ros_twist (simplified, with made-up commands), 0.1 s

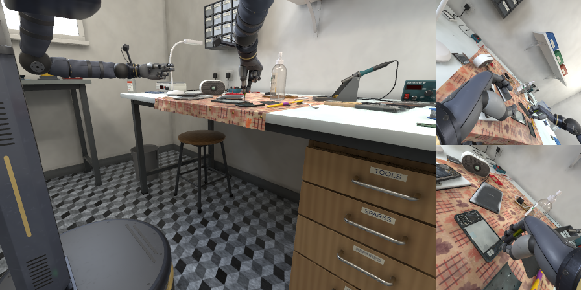R 591 -136 815, 11 16 -98, 89 43 17, 3, tips 16 38 124, 25 56 126, 6 54 125, -10 43 56, -22 41 51. L 469 230 905, 29 -96 0, -96 -29 0, 35, tips 15 -22 124, 24 -72 125, 6 -72 125, -10 -40 66, -22 -39 59. Base. Camera -69 -724 856, 63 72 -29, 75 -66 0

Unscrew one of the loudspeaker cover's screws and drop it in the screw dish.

right_twist: {linear: {x: -0.001, y: -0.003, z: 0.000}, angular: {x: -0.03, y: 0.02, z: 0.83}}
right_gripper: {position: 0.000}
right_thumb: {thumb_x: 0.000, thumb_y: 0.000, thumb_z: 0.000}
right_index: {index_x: 0.000, index_y: 0.000, index_z: 0.000}
right_middle: {middle_x: 0.000, middle_y: 0.000, middle_z: 0.000}
right_ring: {ring_x: 0.000, ring_y: 0.000, ring_z: 0.000}
right_little: {little_x: 0.000, little_y: 0.000, little_z: 0.000}
left_twist: {linear: {x: 0.000, y: 0.000, z: 0.000}, angular: {x: 0.00, y: 0.00, z: 0.00}}
left_gripper: {position: 0.035}
left_thumb: {thumb_x: 0.000, thumb_y: 0.000, thumb_z: 0.000}
left_index: {index_x: 0.000, index_y: 0.000, index_z: 0.000}
left_middle: {middle_x: 0.000, middle_y: 0.000, middle_z: 0.000}
left_ring: {ring_x: 0.000, ring_y: 0.000, ring_z: 0.000}
left_little: {little_x: 0.000, little_y: 0.000, little_z: 0.000}
cmd_vel: {linear: {x: 0.000, y: 0.000}, angular: {z: 0.00}}
